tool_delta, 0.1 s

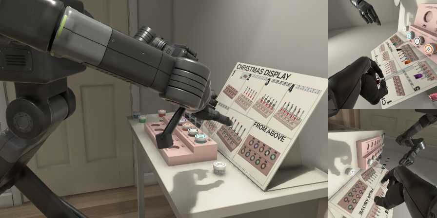R 127 190 612, 77 50 40, -47 0 88, 25, tips 15 19 125, 15 75 126, 6 43 74, -10 40 66, -21 39 59. L 111 129 935, 83 53 20, -26 4 97, 0, tips 17 -35 107, 19 -55 108, 7 -44 65, -10 -42 58, -22 -41 52. Base. Camera 367, 0 26 96, 100 0 0

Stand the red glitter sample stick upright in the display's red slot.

R500500500500500500501t500500500i500500500m500500500r500500500l500500500 L524460489500483501500t501496498i501502498m500500500r500500500l500500500 B500500500
